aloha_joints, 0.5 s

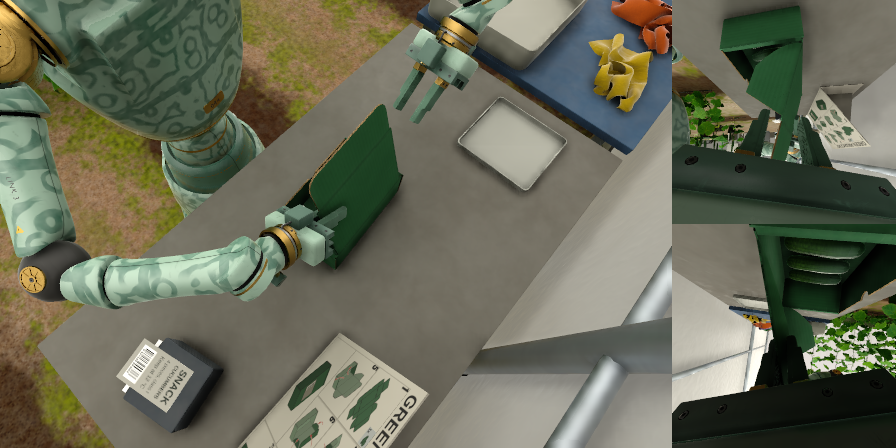R joints 58 40 -52 93 122 -62 122, 543 -75 177, 15 88 -45, -94 -1 -33, 9. L joints 79 42 -61 83 142 -95 131, 545 143 240, -7 -72 -69, 93 -30 22, 36. Torso joints 298. Base. Camera 700 -297 813, -21 30 -93, 81 59 1
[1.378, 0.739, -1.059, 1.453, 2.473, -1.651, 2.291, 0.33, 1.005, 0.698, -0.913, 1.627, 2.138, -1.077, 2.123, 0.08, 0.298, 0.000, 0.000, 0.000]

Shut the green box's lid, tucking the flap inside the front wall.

[1.474, 0.702, -1.115, 1.603, 2.352, -1.749, 2.284, 0.33, 0.847, 0.751, -0.858, 1.797, 1.926, -0.889, 1.931, 0.04, 0.298, 0.000, 0.000, 0.000]
